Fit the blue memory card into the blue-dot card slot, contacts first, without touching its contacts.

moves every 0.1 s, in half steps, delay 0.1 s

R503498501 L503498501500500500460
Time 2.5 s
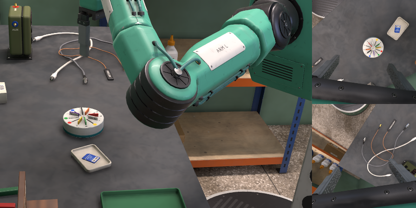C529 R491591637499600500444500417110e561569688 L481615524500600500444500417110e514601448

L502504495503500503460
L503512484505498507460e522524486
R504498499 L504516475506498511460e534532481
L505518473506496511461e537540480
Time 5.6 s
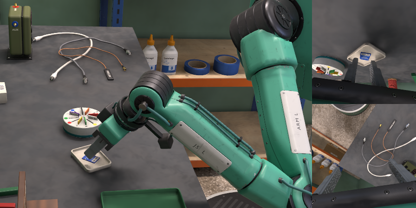C529 R491591637500600500444500417110e561569688 L481660483449582526456501410027e589661455

L503510501
hold
L502500499
L502500499500500500491
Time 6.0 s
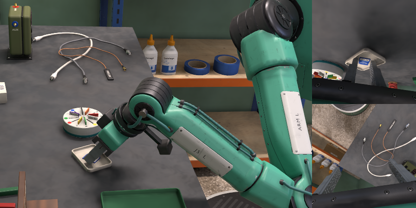C529 R491591637500600500444500417110e561569687 L481662483449582526456500410027e590662455

hold
hold
hold
L503494501
L503474501
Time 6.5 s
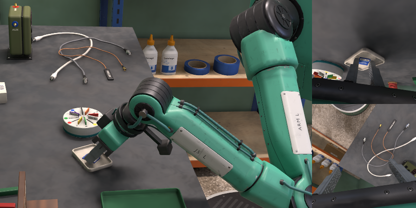C529 R491591637500600500444500417110e561569687 L481662483449582526456500410023e590662455

L503454501
L503462501
hold
hold
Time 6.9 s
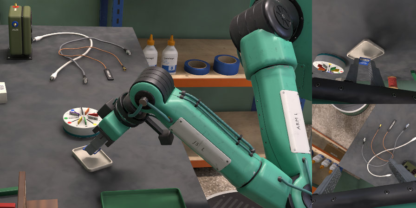C529 R491591637500600500444500417110e561569687 L481655483449582525456500410023e586660453

hold
hold
L500490500494490489500
L500482500490480478500
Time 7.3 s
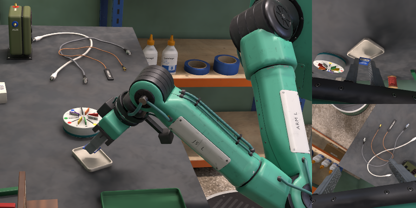C529 R491591637500600500444500417110e561569688 L481654483452585521461500408023e585658451

L498478505488476472500
L497478510489474470500
L496476512489474470500
L495476515492476471500
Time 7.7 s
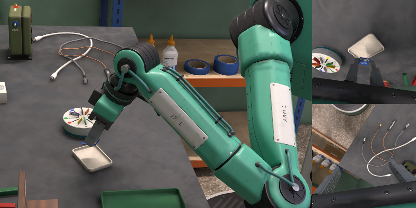C529 R491591637500600500444500417110e561569688 L480650485467594508477500403023e568647443

L494478519494476472500e422418466
L492478524496476472500e421412471
L491480529497476469500e414428486
L490480531498476471500e415442499
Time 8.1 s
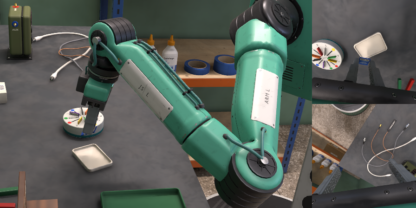C529 R491591637499600500444500417110e561569688 L478646490487599500494500400023e551631438

L489482536500476470500
L488484538502476470500
L486484539502476471500
L485486541502476471500
